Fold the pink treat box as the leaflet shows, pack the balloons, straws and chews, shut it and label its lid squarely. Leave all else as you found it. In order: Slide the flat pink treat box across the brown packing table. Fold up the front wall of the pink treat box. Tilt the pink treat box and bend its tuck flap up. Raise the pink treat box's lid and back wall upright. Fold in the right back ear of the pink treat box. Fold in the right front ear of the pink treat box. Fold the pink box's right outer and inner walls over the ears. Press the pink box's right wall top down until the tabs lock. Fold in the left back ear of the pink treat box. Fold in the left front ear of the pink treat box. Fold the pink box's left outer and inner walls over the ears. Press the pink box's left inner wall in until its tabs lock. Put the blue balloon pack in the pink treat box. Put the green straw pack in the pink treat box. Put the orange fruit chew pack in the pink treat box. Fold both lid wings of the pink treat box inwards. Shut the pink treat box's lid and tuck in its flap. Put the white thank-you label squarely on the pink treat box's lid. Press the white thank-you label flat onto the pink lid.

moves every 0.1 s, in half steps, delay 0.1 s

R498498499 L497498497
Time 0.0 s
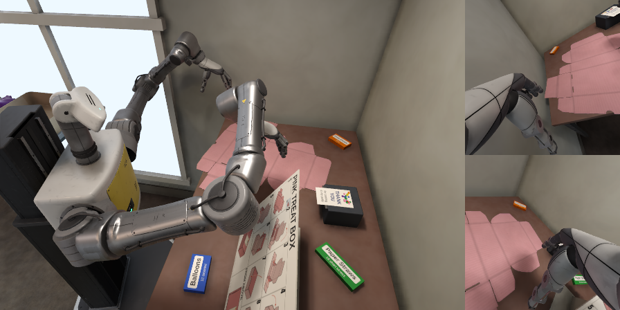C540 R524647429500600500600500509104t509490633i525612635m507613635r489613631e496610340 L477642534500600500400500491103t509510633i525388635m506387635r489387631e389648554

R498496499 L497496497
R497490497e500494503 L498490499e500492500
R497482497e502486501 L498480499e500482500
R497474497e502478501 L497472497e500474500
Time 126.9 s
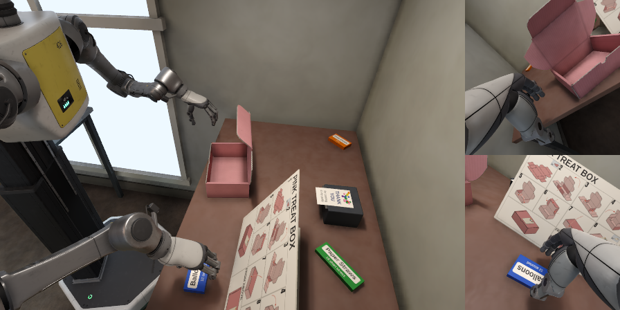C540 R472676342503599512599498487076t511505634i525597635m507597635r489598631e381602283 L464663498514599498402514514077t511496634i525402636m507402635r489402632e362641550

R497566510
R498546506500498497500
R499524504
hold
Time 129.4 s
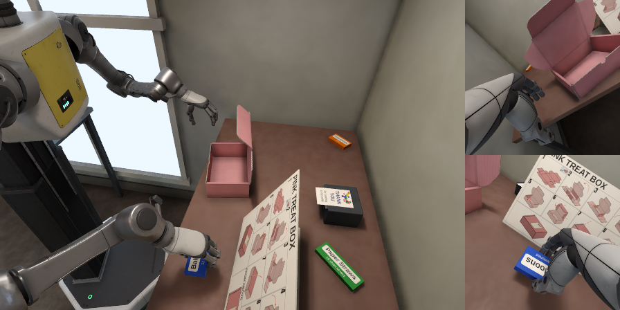C540 R474674355504599512599498489053t513516634i525585635m506586635r489586632e389610288 L464663498514599499402514514077t511496634i525402636m507402635r489402632e362641550

R519454605500494500500t500515498e576542546
R516458605500494500500t500515498e581538553
R516462608500494500500t500515498
R515464609500496500500t500515498
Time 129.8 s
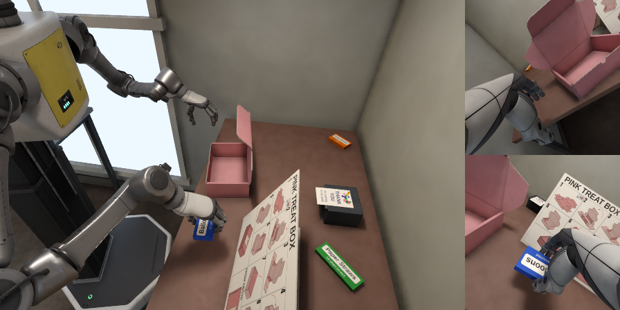C540 R477665377503599512600498492053t513516634i525585635m507586635r489586632e404619299 L464663498514599499402514514077t511496634i525402636m507402635r489402632e362641550

R516466611502494501500t500515498r500497499
R516468611502494501500t500515498e581532584
R516474611500494500500t500515498e580526588
R516478611t499515498r500498500e575524595
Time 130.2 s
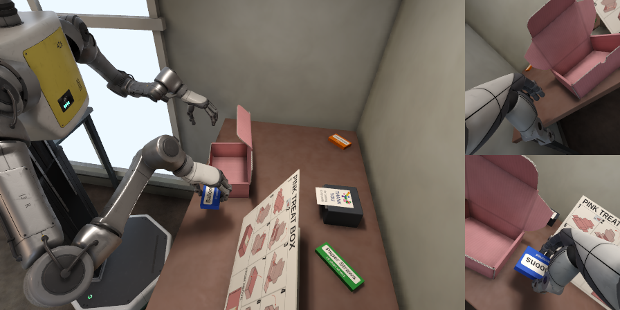C540 R481659400502599512600498496053t513516634i525585635m506586635r489585631e421626317 L464663498514599498402514514077t511496634i525402636m507402635r489402632e362641550

R516486611500496500500t499515498e566522598
R516494611500494500500t499515498e559516600
R518508609501494498500t499515498e546516597
R519520608501494498500t499515498e538514595
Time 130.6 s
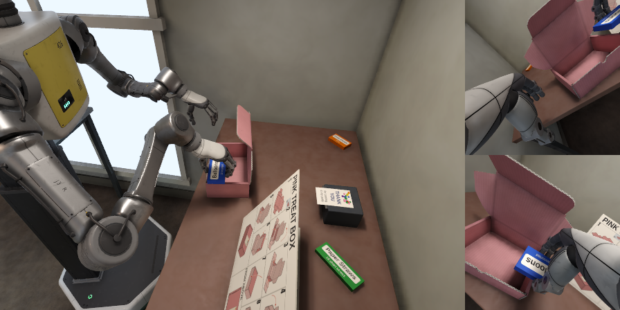C540 R484657423502599512600498500053t513516634i525585635m507586635r489586631e433630338 L464663498514599498402514514077t511496634i525402636m507402635r489402632e362641550

R518530596t499515498e529512587
R515532584501496498500t499515498i500492499
R510524556t499515498
R505512528t499515498
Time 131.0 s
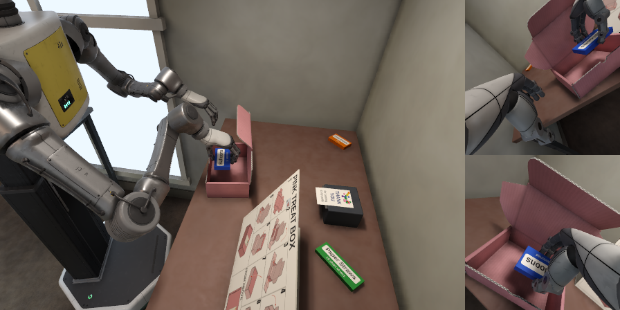C540 R488663443501599512600498503053t513516634i525585635m507586635r489586631e437632353 L464663498514599498402514514077t511496634i525402636m507402635r489402632e362641550

R501506508t499515498
R498502499t499515498
Rt499515498
Rt499515498
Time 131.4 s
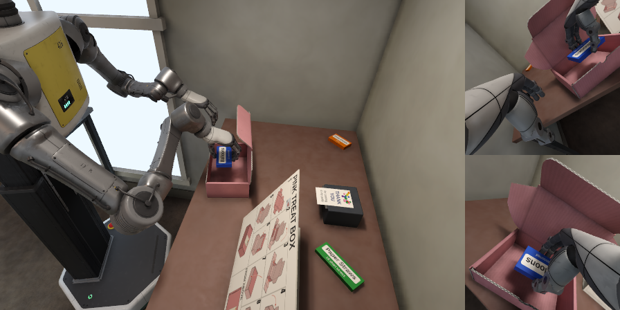C540 R488664445502599512600498503053t513516634i525585635m507586635r489586631e437633354 L464663498514599498402514514077t511496634i525402636m507402635r489402632e362641550

Rt499515498
Rt499515498
R498498496t499515498
Rt499515498
R498498496t499515498
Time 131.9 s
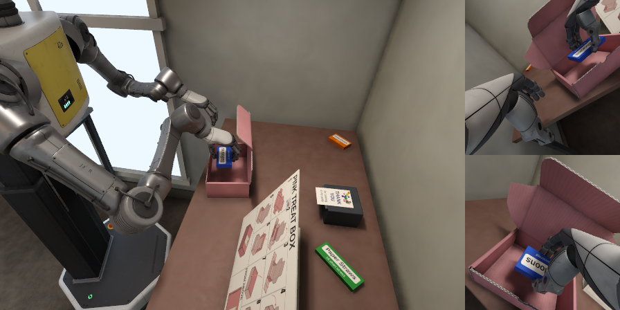C540 R489664445502599512600498503053t513516634i525585635m507586635r489586631e437633354 L464663498514599498402514514077t511496634i525402636m507402635r489402632e362641550

Rt499515498m500495499
Rt498515498
Rt498515498
R503512497t498515498m500496499
R511540496t498515498
R513562498t498515498e489510501
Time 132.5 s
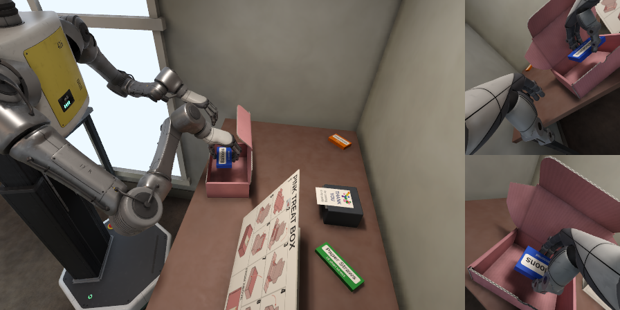C540 R489666445502599512600498503053t513516634i525585635m507586635r489586631e436634354 L464663498514599498402514514077t511496634i525402636m507402635r489402632e362641550

R507568498t498515498e486512501
R501564498t498515498
R497558497t498515498
R497544497t498515498
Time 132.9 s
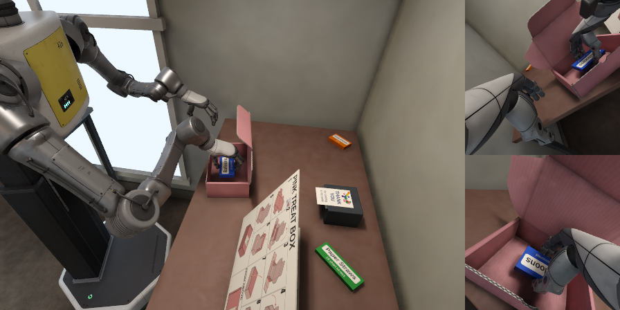C540 R491680445502599512600498503053t513516634i525585635m507586635r489586631e432637354 L464663498514599498402514514077t511496634i525402636m507402635r489402632e362641550

R498532499t498515498
R498520499t499508500i500496500m500498500r500499500
R498508499t500501500i500499500m500499500r500499500
R498500499t500499500i500501500m500501500r500501500
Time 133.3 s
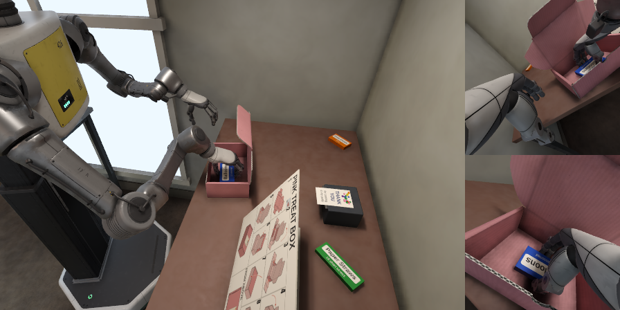C540 R491687444502599512600498503054t513515634i525586636m507586635r489586631e430638355 L464663498514599498402514514077t511496634i525402636m507402635r489402632e362641550

Ri500501500m500501500
Ri500501500m500502500r500502500
Rt500500499i500501500r500502500
Rt499496500i500505500m500505500r500505500
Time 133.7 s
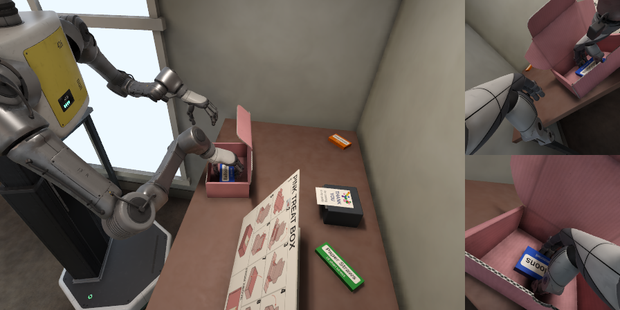C540 R491687445502599512600498503058t512513634i525587636m507588635r489587631e430638355 L464663498514599498402514514077t511496634i525402636m507402635r489402632e362641550

Rt499492500i500508500m500507500r500507500
Rt499494500i500506500m500505500
Rt500498500
hold
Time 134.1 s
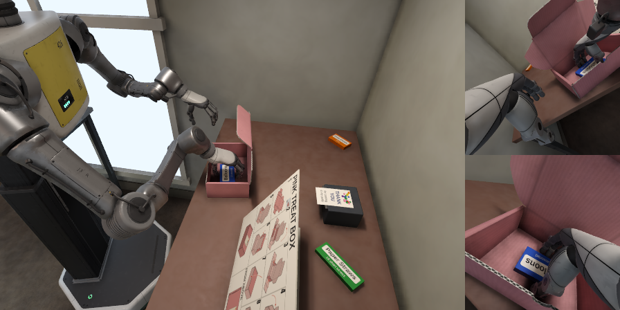C540 R491687445502599512600498503071t511507634i525594636m507594635r489595631e430638355 L464663498514599498402514514077t511496634i525402636m507402635r489402632e362641550

hold
R498454499e518484497 L480518496501496496500
R497410497t500501500i499499500m500499500r500499500e531472492 L463538495505494491500
R492390488e531468485 L451550493508494488500
R485400471 L450550494508494488500
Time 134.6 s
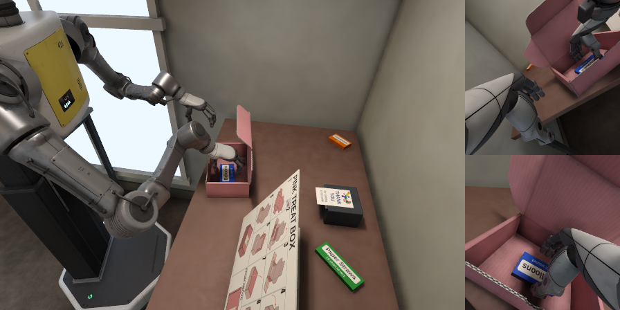C540 R491676444502599513600497503070t512508634i525594636m507593635r489594631e434634353 L460668498518598501402517512077t511496634i525402636m507402635r489402632e352644546

R475422442499498502500 L451550493508494488500
R466446416499496502500 L453550494508494488500
R463460398500496500500e473482401 L454552492508494488500
R470462393500496497500e469474398 L453550494506494487500
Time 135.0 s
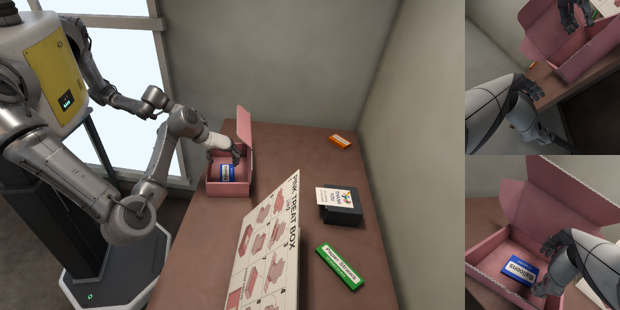C540 R486661432502599512600497504069t512508634i525594636m507593635r489594631e432631338 L450678497526596507404525509077t511496634i525402636m507402635r489402632e334647536

R484464392498498496500e466468401 L453550494505494488500
R498464394500502494500e465462405 L453550497506494490500
R515466395500504494500 L454552495508494488500
R530468397498504496500 L454550495506494487500
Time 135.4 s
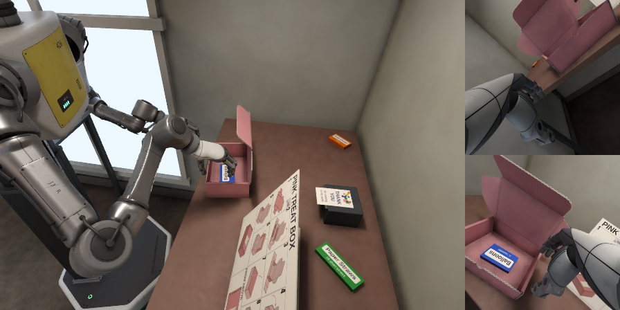C540 R484654410506599513600494504069t512508634i524594636m507593635r489594631e425624319 L441689496533594512406533506077t511496634i525402636m507402635r489402632e318648523

R547470404498502499500 L453550497506494487500
R554474417499500502500 L456548497506496490500
R540482450e500460469 L470532498505498494500
R516492482 Le488498477
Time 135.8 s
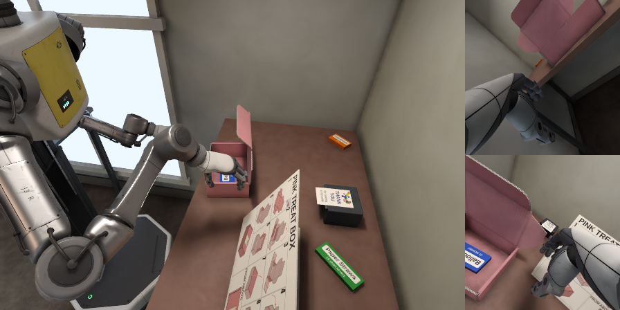C540 R494648392506599512600493504069t512508634i524594636m507593635r489594631e423614307 L433698495540590517408540505077t511496634i525402636m507402635r489402632e306646504

L497502503
hold
hold
hold
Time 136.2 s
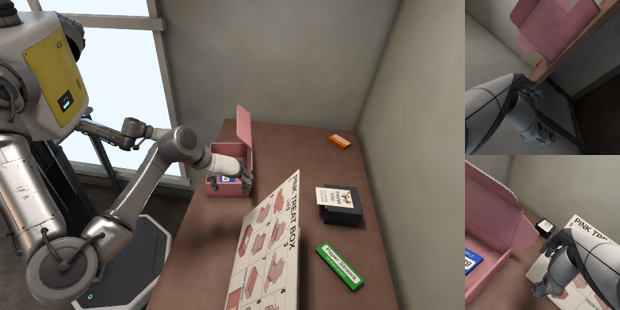C540 R495648391506599512600493504069t512508634i524594636m507593635r489594631e423613307 L432699495541590518409540505077t511496634i525402636m507402635r489402632e306646504

L499498502
R497500503
L497498503
R497498503
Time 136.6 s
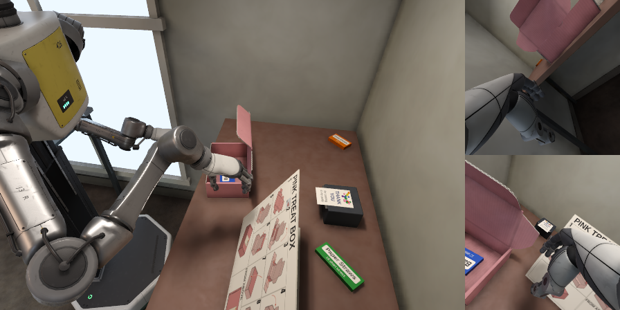C540 R495648391506599512600493504069t512508634i524594636m507593635r489594631e423614307 L432699496541590518409540505077t511496634i525402636m507402635r489402632e306646504

hold
hold
R499494502 L500494500
R499484502e502484501 L500484500e503486503
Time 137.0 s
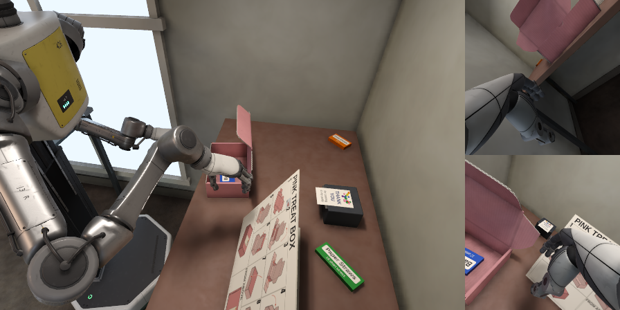C540 R495648391506599512600493504069t512508634i524594636m507593635r489594631e423613307 L432699496541590518409540505077t511496634i525402636m507402635r489402632e306646505

R499470502e502468501 L499470502e502470501
R497454500e502456501 L497456500e502458501
R497444500e503454500 L497446500e501456508
R497444500e504452501 L497446500e501456508
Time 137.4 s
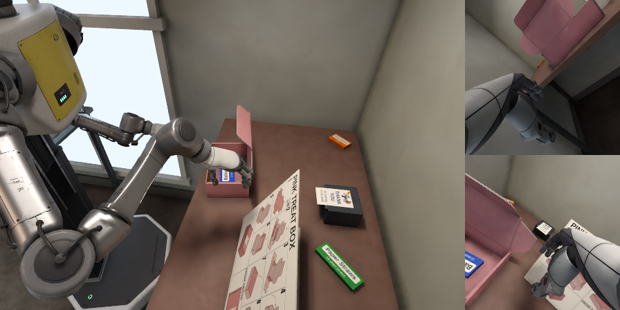C540 R495640391506599512600493504069t512508634i524594636m507593635r489594631e423606307 L432690496541590518409540505077t511496634i525402636m507402635r489402632e306639506

R499452502e503456500 L500452500e502458504
R499458502e502458501 L499458502e503460500
R497458500e502458501 L499458502e503458500
R497458500e499458502 L497460500e501458498
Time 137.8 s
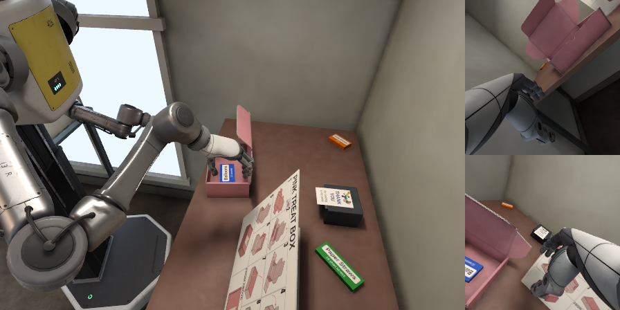C540 R495630391506599512600493504069t512508634i524594636m507593635r489594631e424596307 L432681496541590518409540505077t511496634i525402636m507402635r489402632e306630506

R496456502e499458502 L497458500e501458498
R496456502e502458501 L497456500e501458498
R499456502e502458501 L499456502e503458500
R499462502e499460502 L499464502e503460497
